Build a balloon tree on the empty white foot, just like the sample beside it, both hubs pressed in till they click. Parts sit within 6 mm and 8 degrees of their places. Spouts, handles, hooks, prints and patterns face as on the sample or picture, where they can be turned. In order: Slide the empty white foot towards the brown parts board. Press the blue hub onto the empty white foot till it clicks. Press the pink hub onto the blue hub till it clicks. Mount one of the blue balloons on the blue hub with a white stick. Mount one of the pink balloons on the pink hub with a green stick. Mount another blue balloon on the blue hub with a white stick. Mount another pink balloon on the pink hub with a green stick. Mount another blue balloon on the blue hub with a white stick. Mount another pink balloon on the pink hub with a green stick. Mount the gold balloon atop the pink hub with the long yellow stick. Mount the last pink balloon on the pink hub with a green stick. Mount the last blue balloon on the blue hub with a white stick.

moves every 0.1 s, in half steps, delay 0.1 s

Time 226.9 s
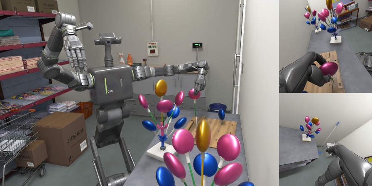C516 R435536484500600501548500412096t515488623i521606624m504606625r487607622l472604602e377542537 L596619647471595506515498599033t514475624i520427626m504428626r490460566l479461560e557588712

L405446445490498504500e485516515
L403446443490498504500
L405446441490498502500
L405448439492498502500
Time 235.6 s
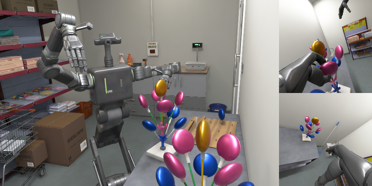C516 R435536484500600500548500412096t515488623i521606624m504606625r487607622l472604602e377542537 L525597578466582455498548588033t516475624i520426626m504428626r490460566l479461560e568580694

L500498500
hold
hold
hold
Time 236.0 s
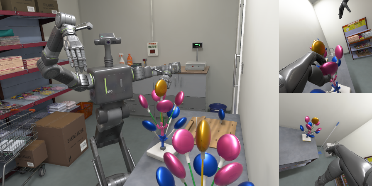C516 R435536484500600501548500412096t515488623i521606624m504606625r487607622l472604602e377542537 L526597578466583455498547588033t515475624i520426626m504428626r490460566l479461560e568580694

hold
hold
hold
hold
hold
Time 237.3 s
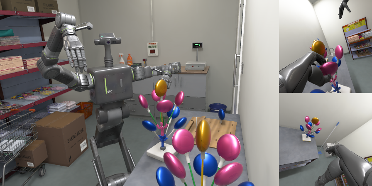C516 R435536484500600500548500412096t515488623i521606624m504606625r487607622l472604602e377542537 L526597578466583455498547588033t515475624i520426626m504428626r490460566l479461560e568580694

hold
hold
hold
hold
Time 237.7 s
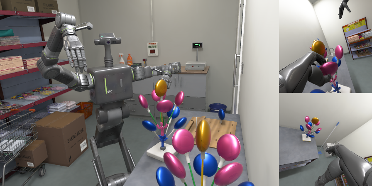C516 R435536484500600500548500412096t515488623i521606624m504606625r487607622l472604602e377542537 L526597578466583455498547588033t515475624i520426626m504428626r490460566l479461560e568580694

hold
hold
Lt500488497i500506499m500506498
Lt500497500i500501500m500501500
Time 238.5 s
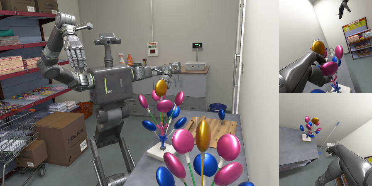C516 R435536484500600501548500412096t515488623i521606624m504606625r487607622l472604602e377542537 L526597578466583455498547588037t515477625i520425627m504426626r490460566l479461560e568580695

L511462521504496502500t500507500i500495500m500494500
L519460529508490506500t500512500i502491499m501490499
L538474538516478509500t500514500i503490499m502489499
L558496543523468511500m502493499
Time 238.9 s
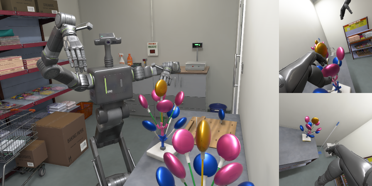C516 R435536484500600501548500412096t515488623i521606624m504606625r487607622l472604602e377542537 L529590583466583456493544590054t515486625i521417626m504417626r490460566l479461560e566581699

L581514550527464513500
L591524554525464513500i501499500
L597532555521466511500i501500500
L597536553518468509500e466524544
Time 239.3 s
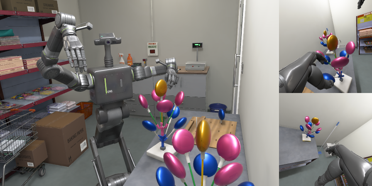C516 R435536484500600501548500412096t515488623i521606624m504606625r487607622l472604602e377542537 L544594593468587462469528591066t515493625i523412626m506413625r490460566l479461560e560584709

L597538553516472507500
L595538551514474505500
L595540551512474505500
L595540551512474505500
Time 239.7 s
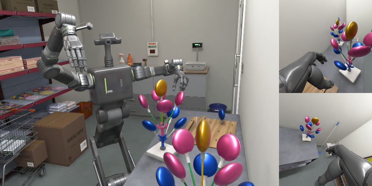C516 R435536484500600500548500412096t515488623i521606624m504606625r487607622l472604602e377542537 L563601604470589466451517585066t515494625i524413626m506413625r490460566l479461560e554587716

L595540551510474506500e479508521
L597540551510474504500e483508517
L597542549510474504500e490506508
L595542549510474504500
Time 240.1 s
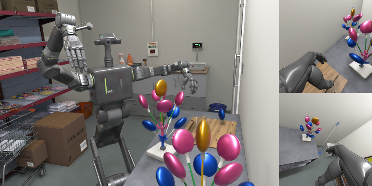C516 R435536484500600500548500412096t515488623i521606624m504606625r487607622l472604602e377542537 L582609614473590466436509576066t515494625i524413626m506413625r490460566l479461560e550588719

L593546550508474504500
L595544549508474502500
L593544550508474502500
L593546550506472502500e508500492
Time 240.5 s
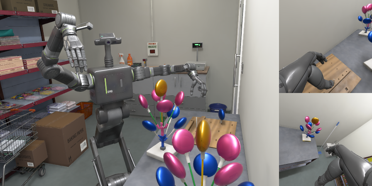C516 R435536484500600500548500412096t515488623i521606624m504606625r487607622l472604602e377542537 L598617623475591467425504566066t515494625i524413626m506413625r490460566l479461560e550588720

L592546548506472502500
L592546548506470502500
L592548548506470500500
L590550548506468500500
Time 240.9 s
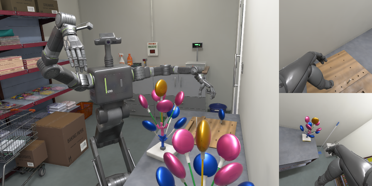C516 R435536484500600500548500412096t515488623i521606624m504606625r487607622l472604602e377542537 L619628634480592467413499549066t515494625i524413626m506413625r490460566l479461560e552586717

L590550546506466500500
L588550544506464500500e525496471
L584552542504462498500
L580550538504458496500
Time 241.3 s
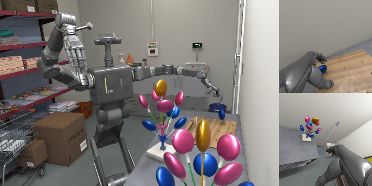C516 R435536484500600500548500412096t515488623i521606624m504606625r487607622l472604602e377542537 L637639643487593466404497528066t515494625i524413626m506413625r490460566l479461560e557585712

L564546531502460496500
L545538522502464496500
L527532511502476496500
L514524503502488496500
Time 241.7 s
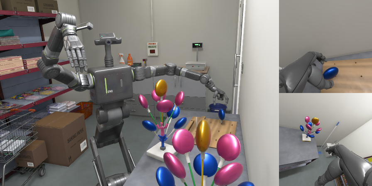C516 R435536484500600500548500412096t515488623i521606624m504606625r487607622l472604602e377542537 L649648649498594466400499503066t515494625i524413626m506413625r490460566l479461560e561584707

L504514500
L500504498500498500500
hold
L498496500
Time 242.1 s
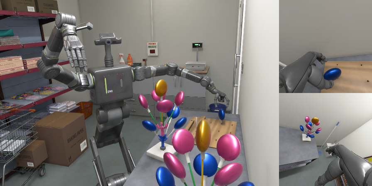C516 R435536484500600500548500412096t515488623i521606624m504606625r487607622l472604602e377542537 L651651649500594466400499500066t515494625i524413626m506413625r490460566l479461560e562583706

hold
L498502498t500496500i500504500m500505500
L498512496
L498526494t500496500i500504500m500505500
L498538492t500496500i500504500m500505500
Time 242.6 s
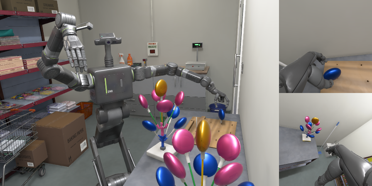C516 R435536484500600500548500412096t515488623i521606624m504606625r487607622l472604602e377542537 L651652649500594466400499500059t515490625i524416626m506417625r490460566l479461560e563583705

L498544490t500496500i500505500
L498544490t500501500i500500499m501500500
L498534492t500494500i500503500m500503500r500500499l500500499
L498520494t500499500i500501500m500501500r500499500
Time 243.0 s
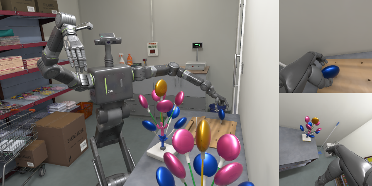C516 R435536484500600500548500412096t515488623i521606624m504606625r487607622l472604602e377542537 L651661647499594466400499500053t515488625i524420625m506420625r490460566l479461560e565583700

L498508498t500493499i500504500m500504499
Lt499500500i500501500m500499500r500500501
L498498500i500499500
hold
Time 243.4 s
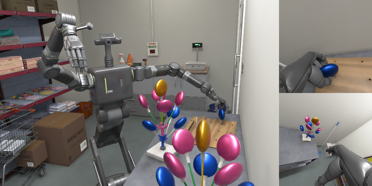C516 R435536484500600500548500412096t515488623i521606624m504606625r487607622l472604602e377542537 L651663647500594466400499499048t515484625i524422625m506421625r490460566l479461559e566583700

Lt500501500i500499500
hold
hold
L498496498
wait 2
L496496498t502488500i498506501m498506501
hold
L498496500i498507500m498507500
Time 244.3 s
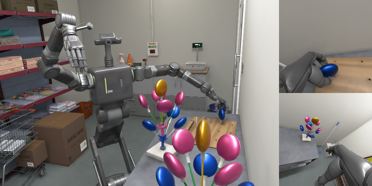C516 R435536484500600500548500412096t515488623i521606624m504606625r487607622l472604602e377542537 L651663647500594466400499499036t516477625i522425626m505425626r490460566l479461559e565583700

Lt501495500i499506499m499506499
Lt500493499i499510498m500509498
Lt501490498i499511498m500509498
Lt500488498i499510498m500509498
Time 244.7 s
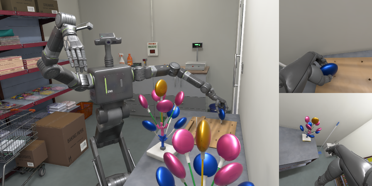C516 R435536484500600500548500412096t515488623i521606624m504606625r487607622l472604602e377542537 L651663647500594466400499499032t517477625i521430626m504431625r490460566l479461559e566583700

Lt500486498i499510498m501509498
Lt500485498
Lt499484497m501506498
hold
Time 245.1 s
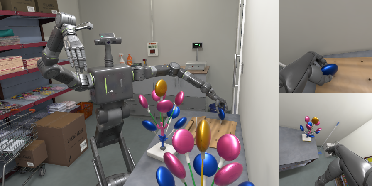C516 R435536484500600500548500412096t515488623i521606624m504606625r487607622l472604602e377542537 L651663647500594466400499499029t516477626i520433625m504433625r490460566l479461559e566583700

hold
L498482500
L498468498500502500500
L494460496506512504500
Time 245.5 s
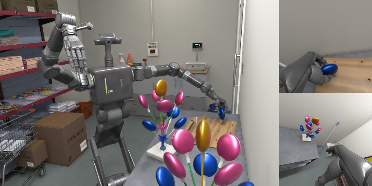C516 R435536484500600501548500412096t515488623i521606624m504606625r487607622l472604602e377542537 L651660647499594466400499500028t515476626i520433625m504433625r490460566l479461559e565583701

L488464493514526507500
L481464487519540511500
L475462479519548513500
L467460474519552513500
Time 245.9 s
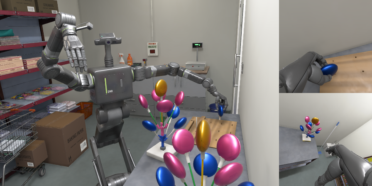C516 R435536484500600500548500412096t515488623i521606624m504606625r487607622l472604602e377542537 L647654645487597478403492522028t515476626i520433625m504433625r490460566l479461559e565583700

L457460470519554511500
L448460466517556511500
L442458465513556511500
L438458463511556512500
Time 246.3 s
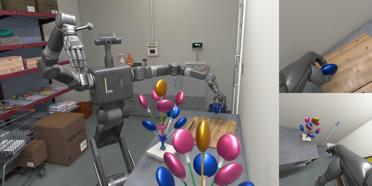C516 R435536484500600500548500412096t515488623i521606624m504606625r487607622l472604602e377542537 L638647640474597496418481554028t515476626i520433625m504433625r490460566l479461559e567582698

L434458461509556512500
L432460459506556510500
L430460459502556510500
L428462459500558510500
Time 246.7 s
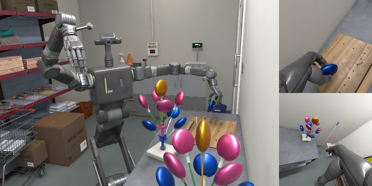C516 R435536484500600501548500412096t515488623i521606624m504606625r487607622l472604602e377542537 L625639633469595511445473579028t515476626i520433625m504433625r490460566l479461559e568581696

L428464459498558510500
L428468459496556510500
L430470461492556510500
L434474465490556510500
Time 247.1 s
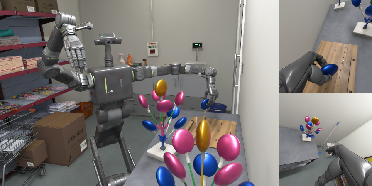C516 R435536484500600501548500412096t515488623i521606624m504606625r487607622l472604602e377542537 L611633625470593521481473594028t515476626i520433625m504433625r490460566l479461559e569581693

L438476467488556511500
L443480471486554509500
Re500500500 L447486473482552509500e507490480
L455492478481550511500
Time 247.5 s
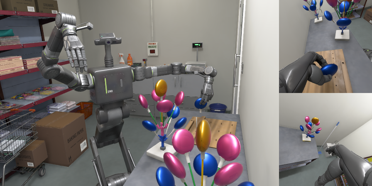C516 R435536484500600501548500412096t515488623i521606624m504606625r487607622l472604602e377542537 L602630620472593523514480597028t515476626i520433625m504433625r490460566l479461559e570580689

L463494482481548511500
L471502487482542509500
L480506491484534507500
L488514497488520505500
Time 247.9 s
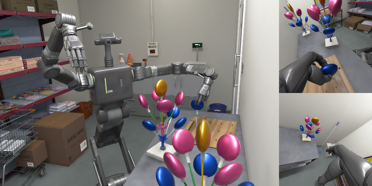C516 R435536484500600501548500412096t515488623i521606624m504606625r487607622l472604602e377542537 L595630616473594519546495589028t515476626i520433625m504433625r490460566l479461559e572579684

L492518498494510502500
L496514500
hold
hold
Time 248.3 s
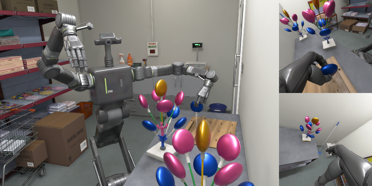C516 R435536484500600501548500412096t515488623i521606624m504606625r487607622l472604602e377542537 L594633616473594518550498587028t515476626i520433625m504433625r490460566l479461559e572579683

hold
L496500502
L496502502
L498504502
L498504502
L498506500
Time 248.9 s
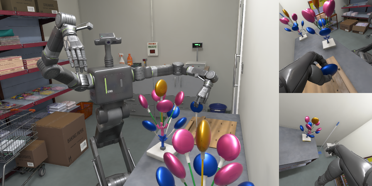C516 R435536484500600501548500412096t515488623i521606624m504606625r487607622l472604602e377542537 L594634616473594518550498587028t515476626i520433625m504433625r490460566l479461559e572579684

L496508502
L494508506
L490504510502500500500
L490504508
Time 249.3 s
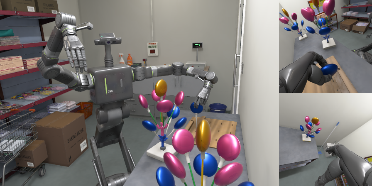C516 R435536484500600501548501412096t515488623i521606624m504606625r487607622l472604602e377542537 L594635617473594518550498587028t515476626i520433625m504433625r490460566l479461559e572580684

L492508504
L494514504498500494500
L490518504496500490500
L492520504496500490500
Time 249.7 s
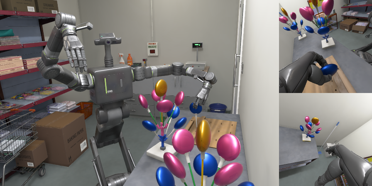C516 R435536484500600501548500412096t515488623i521606624m504606625r487607622l472604602e377542537 L593637617475595518550497587028t516476626i520433625m504433625r490460566l479461559e571580687

L496518504
L500514502
hold
hold
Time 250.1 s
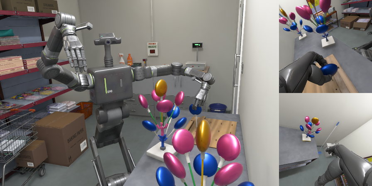C516 R435536484500600500548500412096t515488623i521606624m504606625r487607622l472604602e377542537 L592639618478596516550497587029t516477626i520432625m504433625r490460566l479461559e571581688

hold
L498492502t498491497i501499500m499498500
L496478502t498488496i502498500m499497501
L490456500500504496500t498486495
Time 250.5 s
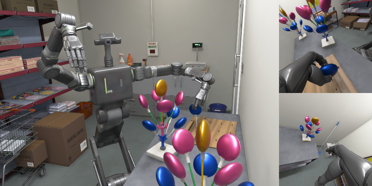C516 R435536484500600501548501412096t515488623i521606624m504606625r487607622l472604602e377542537 L592638618478596516550497587033t514476625i522428626m503428626r490460566l479461559e571581689

L480444501500508492500t500483495i501503499m500503500
L456444500499520482500t501483495i499508498m501509498
L430452499499530472500t502483496i499511498
L404458495498536466500
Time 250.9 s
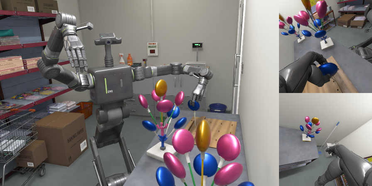C516 R435536484500600501548501412096t515488623i521606624m504606625r487607622l472604602e377542537 L585628618490598518559491580032t513473623i522427626m504425627r490460566l479461559e569580693

L391460491500538468500
L383464488503536472500t500498501
L381466486503536474500t500497501
L381470484503534476500t501494501
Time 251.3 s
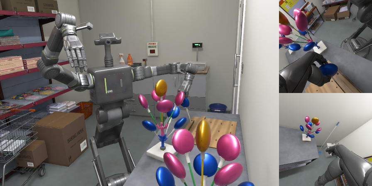C516 R435536484500600501548500412096t515488623i521606624m504606625r487607622l472604602e377542537 L565621616515597518573477564033t513478625i522431625m504429626r490460566l479461559e568580695

L381472480503534478500t503486499
L381474476505534480500t504481497e521468435
L383476474505534480500t503483497m500506499e524454415
L384478472507534480500
